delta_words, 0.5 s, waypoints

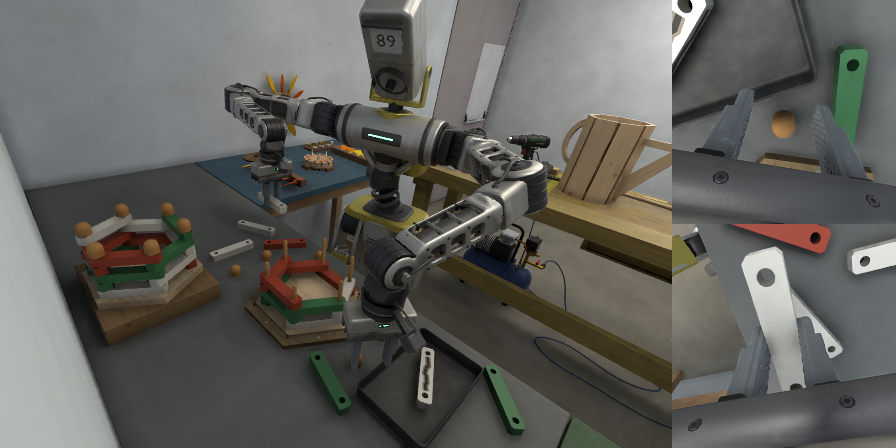R -154 432 905, 0 100 0, -73 0 -68, 24. L 103 487 402, 0 100 0, -98 0 -20, 50. Base. Camera 553, 4 48 88, 100 -9 0

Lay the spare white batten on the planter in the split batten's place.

R right 89 up 28 near 110 tipaway 0 close 24 L left 69 down 3 near 7 ccw 17 B500500500
